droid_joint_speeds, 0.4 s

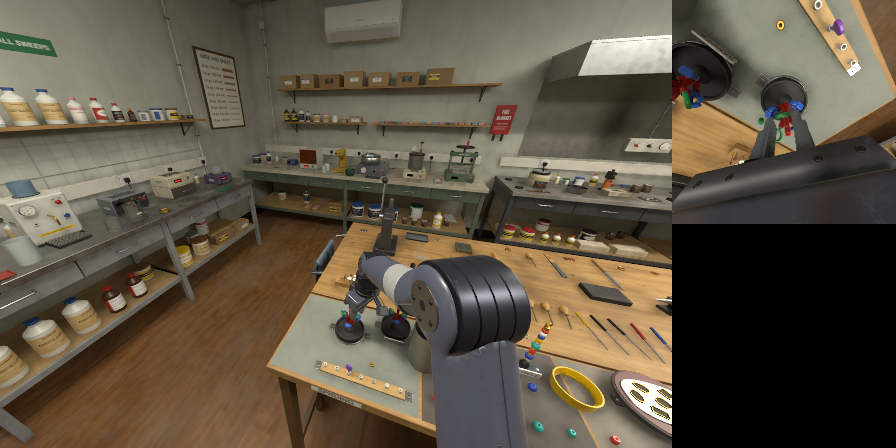R joints -22 38 77 8 54 -37, 547 224 125, 13 18 -98, -82 58 -1, 25. Torso joints 514. Base. Camera 30 175 709, 87 20 -46, 23 -97 0

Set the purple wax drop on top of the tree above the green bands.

[-0.16, -0.20, 0.33, -0.15, 0.05, -0.08, 0.84, 0.000, 0.000, 0.000, 0.000]
